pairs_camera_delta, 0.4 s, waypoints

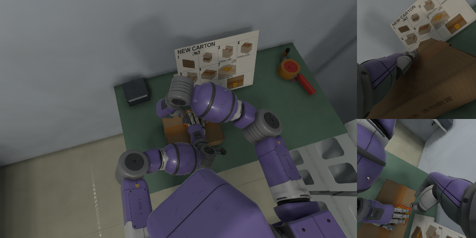R -13 -13 776, 38 20 90, -92 14 36, 9, tips 15 30 124, 15 64 125, 7 43 74, -10 40 66. L 84 68 960, -7 12 99, 24 97 -10, 32, tips 56 -104 74, 27 -145 95, 4 -156 98, -18 -147 95. Base. Camera 987, 0 -35 -94

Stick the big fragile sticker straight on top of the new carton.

R: position x=+0 y=+0 z=-1 rotation rx=+0.1 ry=+0.0 rz=+0.0 grip=-1 thumb thumb_x=+0 thumb_y=+0 thumb_z=+0 index index_x=+0 index_y=+0 index_z=+0 middle middle_x=+0 middle_y=+0 middle_z=-1 ring ring_x=+0 ring_y=+0 ring_z=+0 | L: position x=+6 y=+21 z=-9 rotation rx=-1.9 ry=+0.5 rz=-0.1 grip=-3 thumb thumb_x=+0 thumb_y=+0 thumb_z=+0 index index_x=+0 index_y=+3 index_z=+3 middle middle_x=+1 middle_y=+4 middle_z=+4 ring ring_x=+0 ring_y=+3 ring_z=+3 | base forward=+0 left=+0 turn_left=+0.0
